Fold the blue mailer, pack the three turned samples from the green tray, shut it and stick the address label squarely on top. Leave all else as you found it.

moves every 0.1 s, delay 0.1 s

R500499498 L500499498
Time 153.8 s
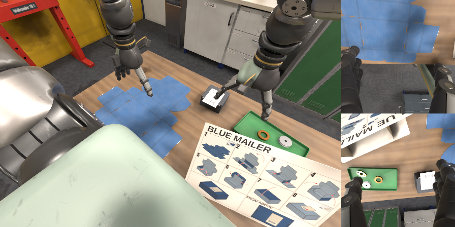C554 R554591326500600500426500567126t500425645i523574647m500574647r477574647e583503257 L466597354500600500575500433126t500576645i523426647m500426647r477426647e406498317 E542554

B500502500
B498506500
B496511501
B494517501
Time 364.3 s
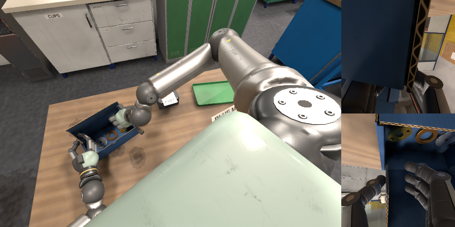C558 R441650341445572542439500420034t500468645i523520647m500520646r477519646e541572358 L402652313451504587413500451000t500509643i523493646m500494646r477496645e398620197 E461557

Rt500502500
Rt500504500r500501500
Rt500505500
Rt500505500
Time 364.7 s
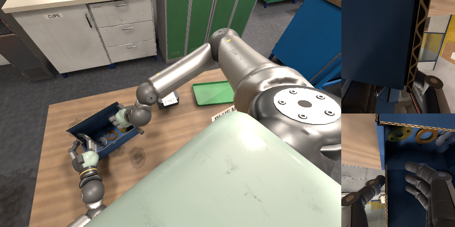C558 R441650341445572542439500420034t500469645i523521647m500521646r477521647e541572358 L402652313451504587413500451000t500509643i523493646m500494646r477496645e398620197 E461557

Rt500506500
hold
Rt500505500
Rt500505500
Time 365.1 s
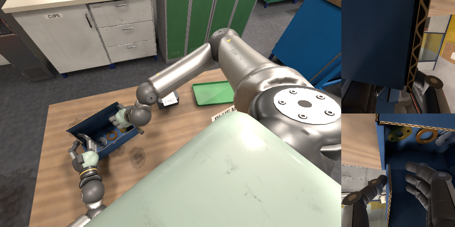C558 R441650341445572542439500420031t500472645i523521647m500521646r477521647e541572358 L402652313451504587413500451000t500509643i523493646m500494646r477496645e398620197 E461557

hold
Li500522486
R502498498t500501500i500503500m500503500r500503500
R509489494t500500499
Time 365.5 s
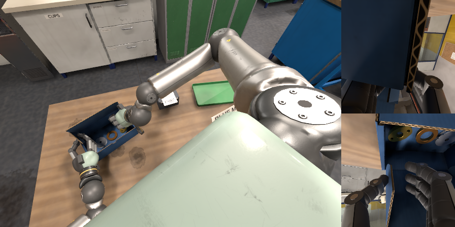C558 R441650341445572542440500420029t500474645i523521647m500521646r477521647e541572358 L402652313451504587413500451000t500509643i523493646m500494646r477496645e398620197 E461557

R517478490t500499499
R522466488500497498500t500495499i500505500m500505500r500504500e505485503
R523457489501492495500t500491499i500507500m500508500r500507500e501472505 L504502501r500508497
R519450495503485490500t500487499i500510500m500510500r500510500 L501502499
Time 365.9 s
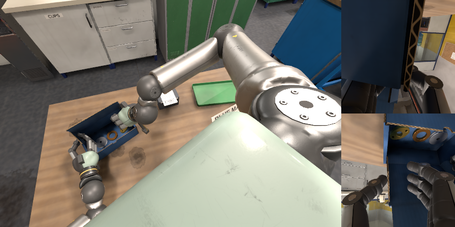C558 R448640336444573540443501418037t500471645i523526647m500525647r477525647e543570359 L402652313451504587413500451000t500509643i523494646m500494646r477496645e398620197 E461557

R513448500504479485500t500487500i500511500m500511500r500511500 L497501497
R505448501505476481500t500492500e495439501 L498501498
R497451500505474480500t500497501r500505500e488429497 Lt500480490i500519488r500511495e497498500
R484458497505473480500t500501500e476433492 L500502499
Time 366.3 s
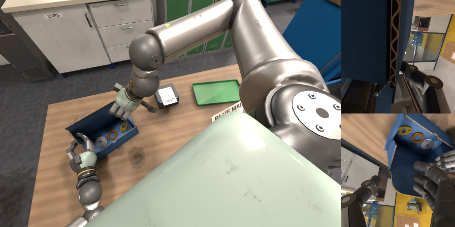C558 R452616336451583528474516405060t500459645i523536647m500537647r477536647e544547361 L401650312452504587413500452000t500509643i523495644m500495646r477494646e396619196 E461557

R470467495505472480500e460446489
R458479492504472480500t500502500e443456482
R450485491504472480500e434458474
R446488491505473481500e428463465
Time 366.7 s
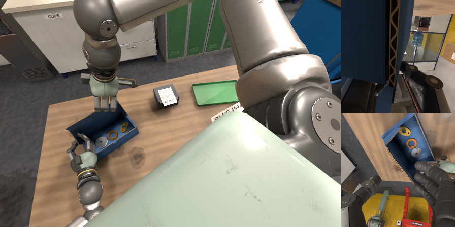C558 R438606333468594516521523405060t500460645i523537647m500538647r477538647e528525355 L401652312452504587412500452000t500509643i523495644m500495646r477494646e396619196 E461557

R447491491505474483500e429477460
R451503492503478486500e434495462
R459517495502484490500 Li500518489r500512494
R476524495502492495500
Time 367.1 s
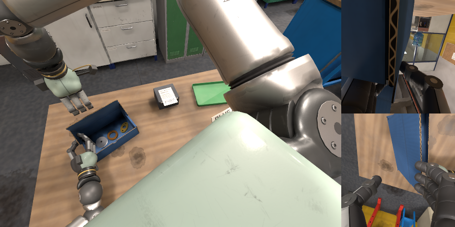C558 R417606330487598513558518420059t500461645i523537647m500538647r477538647e498515340 L401652312452504588412501452000t500509643i523495644m500495646r477494646e397619196 E461557

R494524492
R506519488
R512515486
R513515486502500502500
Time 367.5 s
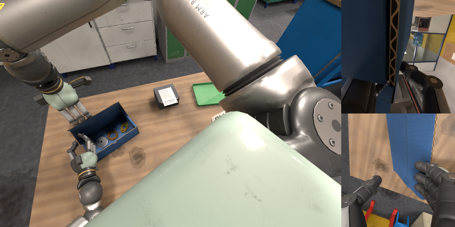C558 R414615326489598514562517423059t500461645i523537647m500537647r477538647e489520335 L401652312452504588412500452000t500509643i523495645m500495646r477494646e397619196 E461557

R511519487503500503500
R508522490504500504500
R506525494505500504500i500502500
R503526499506500504500i500503500m500502500
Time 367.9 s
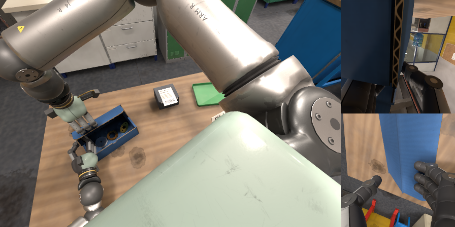C558 R418623321485597518561524424058t500461645i523536646m500536646r477536646e489523337 L402653312452505588412500452000t500509643i523495645m500495646r477494645e397620196 E461557

R500525503505500504500r500502500
R500517503504500503500
Ri500503501m500502501
Rm500502501r500502501
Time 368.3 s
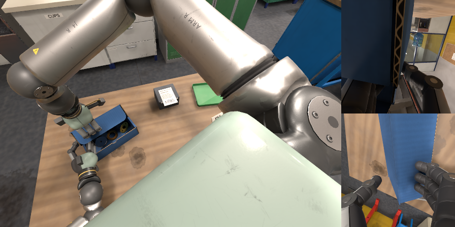C558 R418631321481595524560530426059t500461645i523538646m500537646r477537646e488528337 L401653312452504588412500452000t500509644i523495645m500495646r477494646e397619196 E461557

hold
Ri500499500
Ri500498500r500499500
hold
Rm500502501
Rr500499500 L502499501
hold
Ri500499499
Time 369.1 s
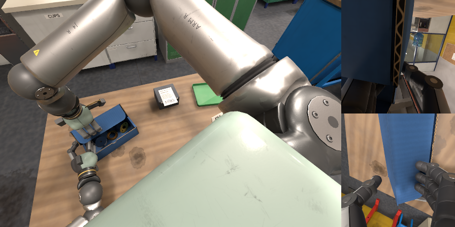C558 R418631321481595524560531426061t500461645i523538647m500539647r477537647e487528337 L401653312452504588412500452000t500510644i523495644m500495646r477494646e397619196 E461557

hold
Lt500490495i500509495m500506497r500506497
Rm500499499 Lt500499500i500500501m500500501r500501500
Lt500501500i500499500m500499500r500499500
Rr500501500 L501499500
Ri500501501 Lt500500499i500499499m500499499r500499499
Lt500500499m500499500r500499500
R501500501 Lt500504500i500495500m500495500r500495500
Lt500510500i500490501m500489500r500489500
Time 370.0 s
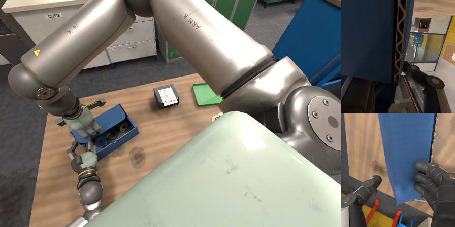C558 R418631321481595524560531426060t500461645i523538646m500538646r477537646e487528337 L401652312452505588412500452002t500512644i523493645m500493646r477492646e397619196 E461557

Lt500512501i500489502m500489501r500489501
Lt500507501m500492501
Lt500502501i500495501
Lm500498500r500498500
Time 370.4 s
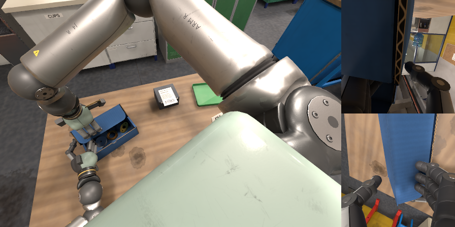C558 R418631321481595524560531426060t500461645i523538647m500538646r477538646e487528337 L401652312452505588412500452022t500522644i523483646m500482647r477482646e397619196 E461557

L504500493e503502493
Ri500499500 L510500480i500499500m500499500e509505478
Re501505503 L514499468e513506466
L515498461e514504461
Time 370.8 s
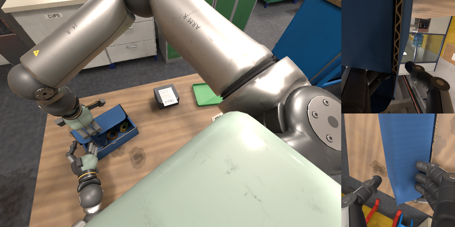C558 R418631321481595524560530426060t500461645i523538647m500538646r477538646e487528337 L403653308452505588412500452023t500522645i523480647m500480647r477480646e399620191 E461557

Rr500501501 L502497461t500496500i500504500m500504500r500503500e505495462
L481494463t500497499i500502500m500502500r500501500
L467492472498500495500t500488496i500506498m500506498r500506498
L462492484494501486500t500498500i500502500m500502500r500502500
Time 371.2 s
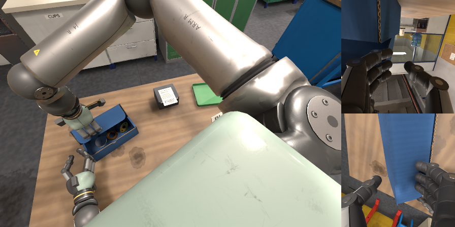C558 R417631322481595524560531426060t500461645i523538647m500538646r477538647e487529338 L402651292452505588412500452019t500519645i523482647m500482647r477481646e399617175 E461557

L467494498491501478500t500496499i500503500m500503500r500502500
Rr500499500 L478496511489501472500t500489495i500507498m500507498r500506498
L485497518488501470500t500502501i500499500m500499500r500499500
L487499519488502473500t500505502r500499501e470456508
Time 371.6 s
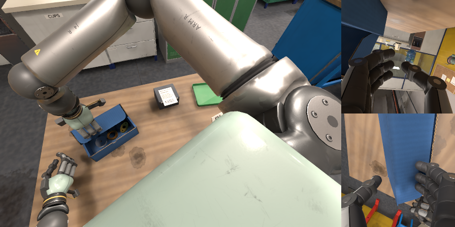C558 R418631322481595524560531426060t500461645i523538647m500538646r477539647e488529338 L389649290459529586415521452008t500512643i523487646m500487646r477485645e386599168 E461557

L487500520488502475500e471457515
L485504523488501474500e474463523
L483508525488501473500e480475530
L480511532488502472500
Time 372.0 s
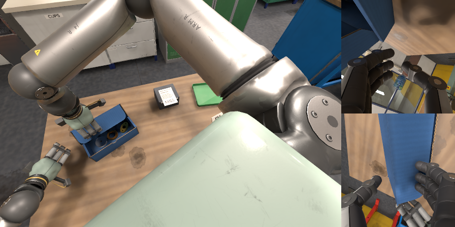C558 R418631322481595524560531426060t500461645i523538647m500538646r477539647e488529338 L384651299477556580427544448014t500516644i523484646m500484646r477484646e374583173 E461557

Rr500498499 L479516539487502470500
L480517541486501470500
L483516538487501473500e498503565
Rr500499500 L488515535490501477500e501498567
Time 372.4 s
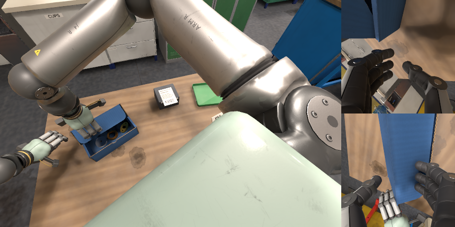C558 R418631322481595524560531426060t500461645i523538646m500538646r477538646e488529338 L374658315507573568449561440015t500517644i523484646m500484646r477484646e370582193 E461557

L504516535493501483500
R502501500t500502500i500498500m500498500r500498500 L520517533495501489500
R506507498502500502500t500505500i500495500m500495500r500495500 L528515523497500495500
R510513495503499504500t500506500i500494500m500494500 L526509512499500499500
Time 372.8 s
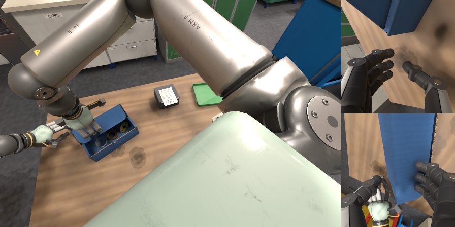C558 R418631321481595524560531426059t500461645i523538646m500538646r477537646e488529337 L376666329529575559466566433015t500517644i523484646m500484646r477484646e373584218 E461557

R512517493505499505500r500496500 L522505500
R510519494506500505500t500505500i500495500m500495500r500496500 L516501492
R508521494507500506500t500505500m500495500r500496500 L509499493
R507523495509500507500t500499500i500496500m500495500r500496500 L503499498
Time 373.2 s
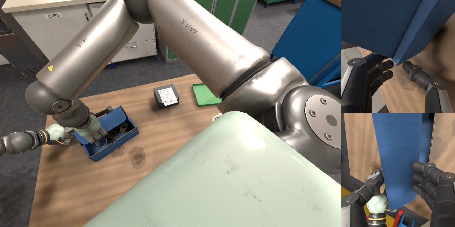C558 R422638319476592530559538429049t500466645i523532646m500532646r477532646e487533338 L384668331529575559466566433015t500517644i523484646m500484646r477484646e374587219 E461557

R506523496510500508500t500505499i500498500m500498500r500499500
R505521498509500508500t500506499
R503512499506500505500t500507499i500499500m500499500r500499500
R502505501503500502500i500498500m500498499r500498500
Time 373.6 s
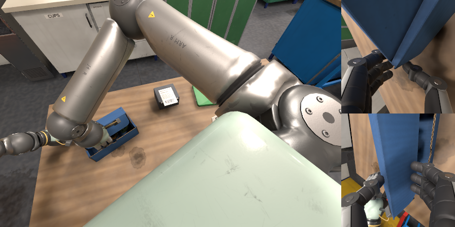C558 R423647317466585541554553435045t500468645i523531646m500530647r477530646e481539334 L385668331529575559466566433015t500517644i523484646m500484646r477484646e374587219 E461557

R501501502i500497500
Rm500497500
R501502501m500497500
R504509498501500501500
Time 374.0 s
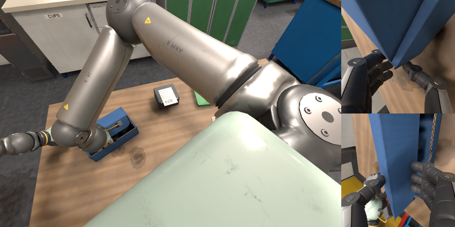C558 R424648317464583543553556436044t500469644i523531647m500530646r477530646e480540333 L385668331529575559466566433015t500517644i523484646m500484646r477484646e374587219 E461557

R506515495t500503500m500498500e493512495
R507516494498500498500t500501500i500499500m500499500r500499500e498509499
R507514496493500494500t500499500i500501500m500500499r500501500e506505507
R508511499485501488500t500501500i500500499m500500499r500501500
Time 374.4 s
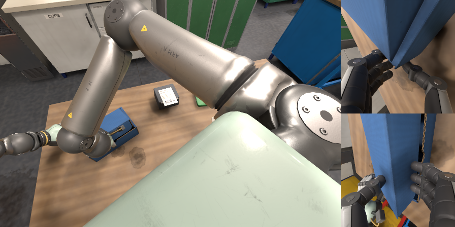C558 R425653314465583543553556436044t500469644i523531647m500530647r477530646e478544332 L385669331529575559466566433015t500517644i523484646m500484646r477484646e374587219 E461557

R508508500479501483500t500501500i500499500m500501500r500500499
R506506500476500481500t500501500m500500501r500499500
R503505499476499481500
R501505499478500483500t500502500
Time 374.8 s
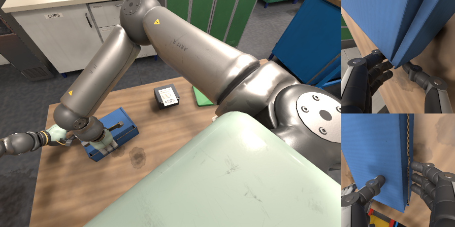C558 R428657313486597519562524425046t500467645i523530646m500531646r477530646e485545339 L385669331529575559466566433015t500517644i523484646m500484646r477484646e374587218 E461557

R500506500483500486500 L499498498t500503500i500498500m500498500r500498500
R501505500490500492500 L489494495
Rt500502500 L478487490r500498500
Rt500502500r500501500 L473479482500501501500
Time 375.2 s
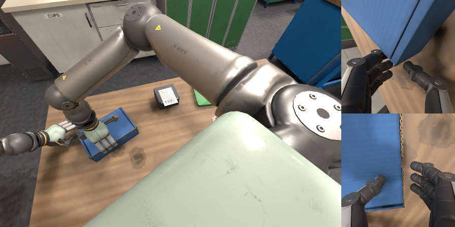C558 R429659313505600494563492423044t500469644i523530647m500530647r477529646e485549338 L383668330529575559466566433018t500519645i523483646m500483646r477483646e374586217 E461557

L473474475500503502500
L480475476500512507500
L489478482500521513500e492474502
L498484489500526516500e494474512
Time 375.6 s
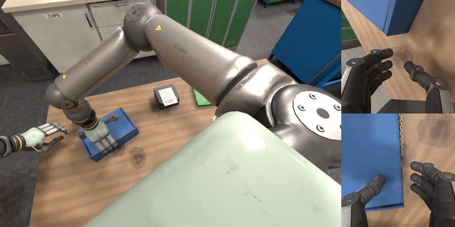C558 R429659313505600494563492423044t500469644i523530647m500530647r477530646e485549339 L372658321530577557458564436020t500520645i523482646m500482646r477482647e370579211 E461557

L503488493500528516500
L505491495500528516500
L505490495500527517500
L505490494500527517500
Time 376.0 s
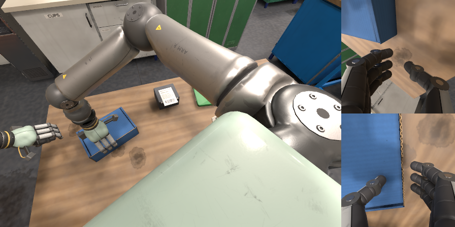C558 R428659313505600494563492423043t500469644i523530647m500530647r477530646e485549339 L372653316531584545422550461020t500520645i523482646m500482646r477482647e368569215 E461557

L506490494500528517500
L506491494500528517500
L505491494500527517500
L506490494500527516500
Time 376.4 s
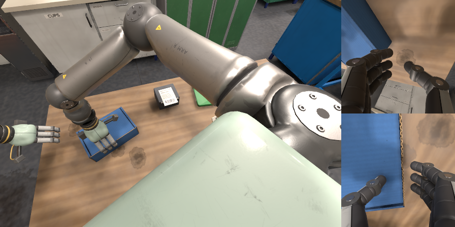C558 R429659313505600494563492423043t500469644i523530647m500530647r477530646e485549339 L373649313525591533404527499020t500520645i523482646m500482646r477482647e367561219 E461557

L506490494500527516500
L506491494500527517500e501481510
Rt500501500 L506491494500527517500
L506490494500527517500
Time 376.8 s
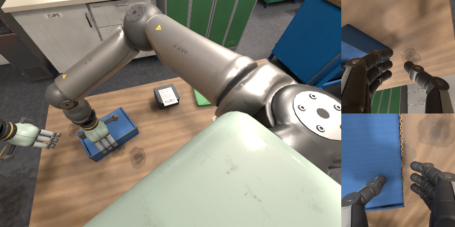C558 R429659313505600494563492423043t500469644i523530647m500530647r477530646e485549339 L375646311513596525408502539020t500520645i523482646m500482646r477482647e368553222 E461557

L506491493500527516500
L506491493500527516500
L505492493500527516500
L505492495500523515500
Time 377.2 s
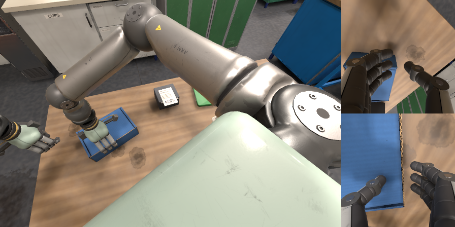C558 R428659313505600494563492423043t500469644i523530647m500530647r477530646e485549339 L377643308499597523433482572020t500520645i523482646m500482646r477482647e368547222 E461557

L505494496500518512500
L504496497500511507500
hold
hold
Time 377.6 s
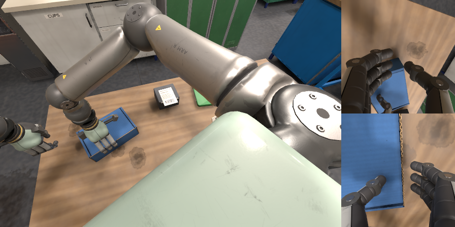C558 R428659313505600494563492423043t500469644i523530647m500530647r477530646e485549339 L378640306488596525460472587020t500520645i523482646m500482646r477482647e368543222 E461557

hold
R503488499t500503501i500496500m500496500r500497500
R503475499t500506501i500495500m500495500r500494500 L501499500
R501467500t500504501i500495500m500495500r500490501
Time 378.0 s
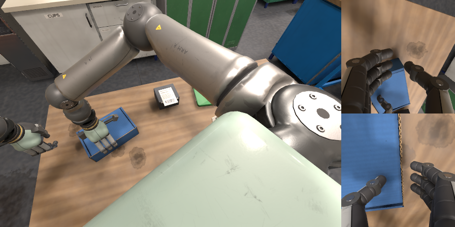C558 R429657312506600493563491423042t500470644i523529647m500529647r477530646e486548339 L378640306488596525460472587020t500520645i523482646m500482646r477482647e368543222 E461557

R502470500t500505500i500495500m500495500r500496500e503479500
R501481500t500505500i500495500m500495500r500495500
R501493500t500504499i500499499m500498499r500498499
Rt500512496i500495498m500494498r500493498
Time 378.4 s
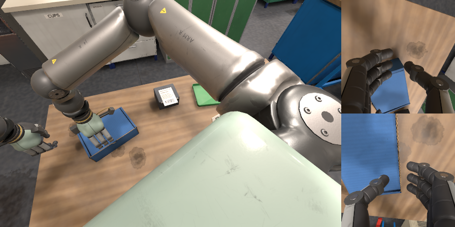C558 R429646313505600493563491423030t500475645i523523647m500523647r477522647e487540340 L377640306488596525460472587020t500520645i523482646m500482646r477482647e368543222 E461557

Rt500501500i500500501m500499500r500499500
Rt500507498i500496500m500496500r500497500
Rt500497502i500501501m500501501r500502501
Ri500499500
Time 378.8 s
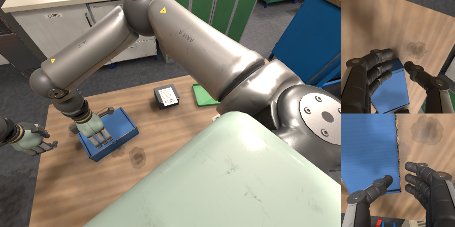C558 R429646312506600493563491423019t500482643i523520646m500519646r477518646e487540339 L378640306488596525460472587020t500520645i523482646m500482646r477482647e368543222 E461557

R502500500
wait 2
R502499500t500499500
hold
R502493502501500501500t500502499 L509499500500498497500t500502500i500498500m500498500r500498500
R503482506503500503500t500505499i500498500m500498500r500498500 L523500502500494493500
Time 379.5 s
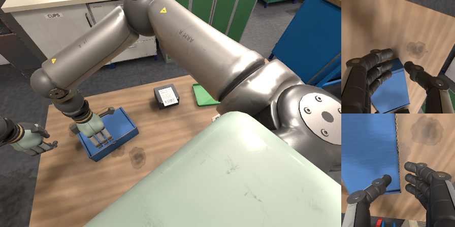C558 R429646313506600493563491423024t500479645i523520646m500520647r477520646e487540340 L378640306488596525460472587020t500520645i523482646m500482646r477482647e368543222 E461557

R503472513505500505500t500501500i500499500m500499500r500499500 L537501503500490489500
R503466519507500506500t500502500i500499500m500498500r500498500 L549502504500487486500e503506511
R502467527507500506500t500499500m500499500r500499500 L553503504501486484500
R500473535507500506500 L554503504501485483500
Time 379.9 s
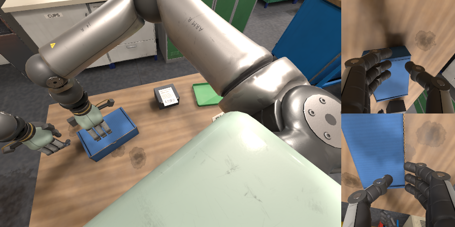C558 R429635318499600500563501423020t500481645i523519646m500519647r477519646e493532342 L392641307500597525445480581023t500522645i523480646m500480646r477480647e369545225 E461557

R498479541507500505500 L554503504500485483500
R497482543507500505500 L554503506500485483500
R497483544507500506500e514488505 L554502507500485482500
R498483542507500506500 L553502508501484482500
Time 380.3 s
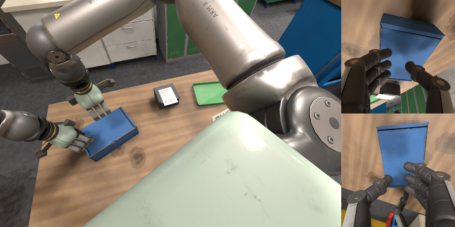C558 R428625335491599511563514424020t500480645i523519646m500518646r477518646e501525345 L415642310518594528424496565024t500522645i523480646m500480646r477480647e369552228 E461557

R499484537507500505500 L553501510501484482500
R499487530506500504500 L553501511501484481500
R499491520504500503500 L552501513501484481500e507526508
R500496509 L552501514501483481500
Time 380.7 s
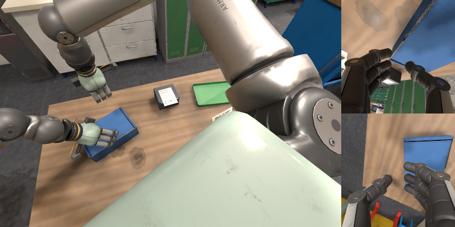C558 R426619352484597520562526425020t500480645i523518646m500518646r477518646e506522347 L439643314536587535413518545024t500522645i523480646m500480646r477480647e371563230 E461557

L551500516501482480500
R501499499 L551501517501482479500
L549501518501481478500
L549501521501479477500e520543503
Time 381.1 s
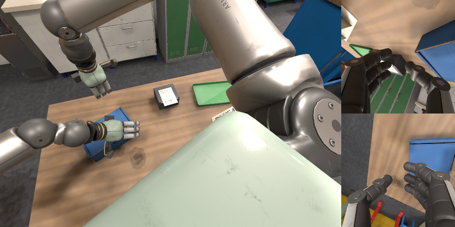C558 R426618355483596521561527426020t500480645i523518646m500518646r477518646e507521347 L461643322549573547413544522024t500522645i523480646m500480646r477480647e376577234 E461557

L549501523501478476500e525546503
L548502525502477474500e532551500
L547507527502475472500e541558496
L544511528502472470500e552562492
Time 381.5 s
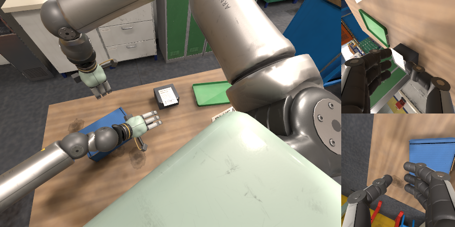C558 R426618355483596521561527426020t500480645i523518646m500518646r477518646e507521347 L483644333555553565433574496024t500522645i523480646m500480646r477480647e387597235 E461557

L540518527501470468500
L534524526501470468500
L526524521502473472500
L520520516502478477500
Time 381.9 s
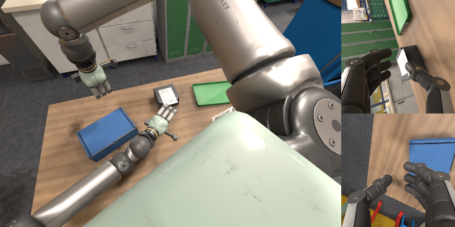C558 R426618355483596521561527426020t500480645i523518646m500518646r477518646e507521347 L499650346542530586480595477024t500522645i523480646m500480646r477480647e413622232 E461557

L513513510502485486500
L505506503501493494500
L500501500
hold
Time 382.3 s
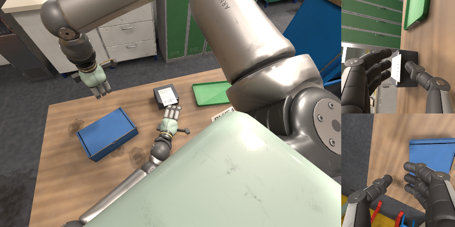C558 R426618355483596521561528426020t500480645i523518646m500518646r477518646e506522347 L504656351527520594509597477024t500522645i523480646m500480646r477480647e432631229 E461557

hold
hold
hold
R499498498 L501500498
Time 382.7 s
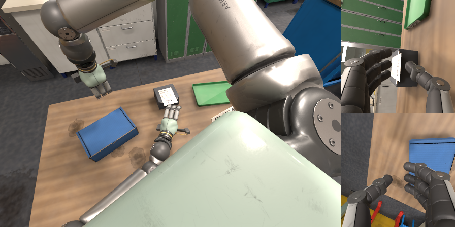C558 R426618355483596521561527426020t500480645i523518646m500518646r477518646e507522347 L504656352527520594509597477024t500522645i523480646m500480646r477480647e433631229 E461557

hold
hold
hold
L497505507502500501500
